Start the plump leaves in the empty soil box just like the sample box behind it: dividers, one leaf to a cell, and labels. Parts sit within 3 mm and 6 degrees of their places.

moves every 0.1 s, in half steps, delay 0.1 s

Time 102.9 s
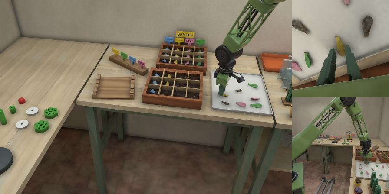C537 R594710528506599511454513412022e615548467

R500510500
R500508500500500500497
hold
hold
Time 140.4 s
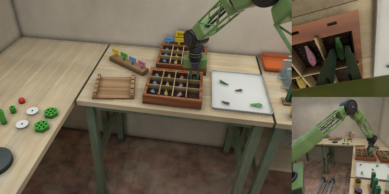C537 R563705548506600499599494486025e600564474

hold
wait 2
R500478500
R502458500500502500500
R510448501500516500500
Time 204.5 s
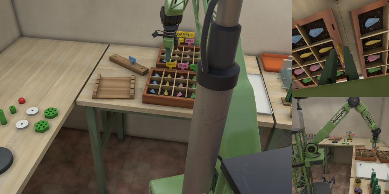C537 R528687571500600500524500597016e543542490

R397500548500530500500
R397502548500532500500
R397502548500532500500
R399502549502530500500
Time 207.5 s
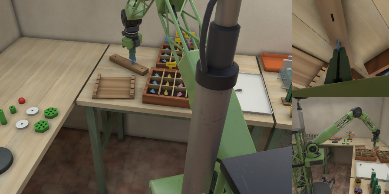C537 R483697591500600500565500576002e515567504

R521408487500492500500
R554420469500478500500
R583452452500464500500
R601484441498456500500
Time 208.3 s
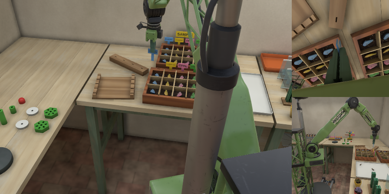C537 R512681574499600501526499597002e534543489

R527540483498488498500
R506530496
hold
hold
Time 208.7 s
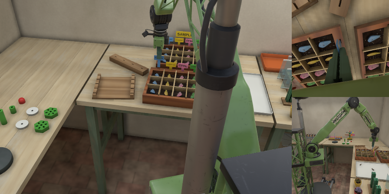C537 R518687570500600500517500599002e537543490

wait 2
R500500500
R500506500
R500514500
R500518500
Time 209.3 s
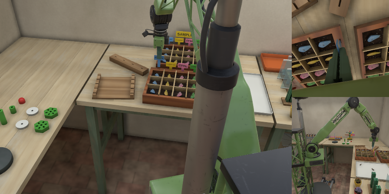C537 R518687570500600500517500599002e537543490

R500518500
R500518500
R500524500
R500524500
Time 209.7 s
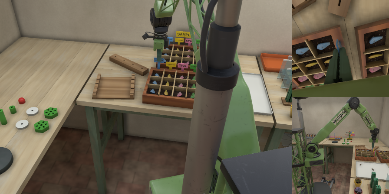C537 R518691571500600500517500599002e537545492

R500520500
R500512500
hold
hold
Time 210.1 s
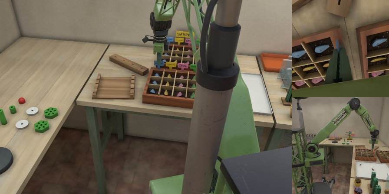C537 R518695571500600500517500599002e536547494

R500502500500500500510
hold
hold
hold
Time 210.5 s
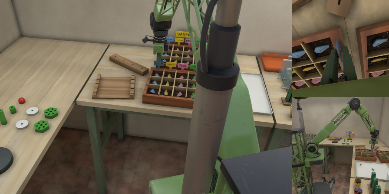C537 R518695571500600500517500599016e536547494

hold
hold
R500484500
R500466500
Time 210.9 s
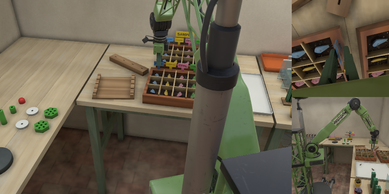C537 R518695571500600500517500599016e536547494

R500444498
R500430500500500500540
R500422500500500500540
R500422500500500500540
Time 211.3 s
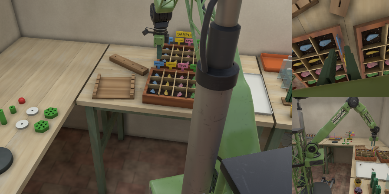C537 R518682570500600500517500599026e538542489

R500440500
R500458500
R500480502
hold
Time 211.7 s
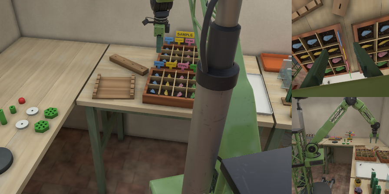C537 R518671570500600500517500599060e539536483

hold
hold
hold
hold
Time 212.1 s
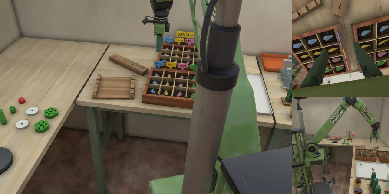C537 R518670571500600500517500599060e539536482

hold
hold
hold
hold
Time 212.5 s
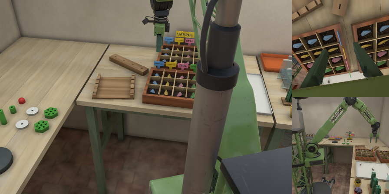C537 R518670571500600500517500599060e539536482

done
